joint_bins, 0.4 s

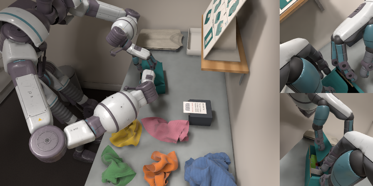R joints 76 50 -69 108 120 -48 -50, 566 -25 914, -22 43 -88, 13 90 41, 9, tips 22 44 153, 30 72 154, 6 73 154. L joints 73 40 -70 139 14 -101 74, 562 49 955, 21 3 -98, -98 3 -21, 31, tips 22 -32 154, 30 -84 155, 6 -82 155. Torso joints 474. Base. Camera 774 -873 1728, -19 68 -71, 98 21 -7

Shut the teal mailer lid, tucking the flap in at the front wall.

128 128 128 128 128 128 128 19 128 128 128 128 128 128 128 128 128 128 128 128 128 128 128 128 33 128 128 128 127 129 128 128 128 128 128 128 128 128
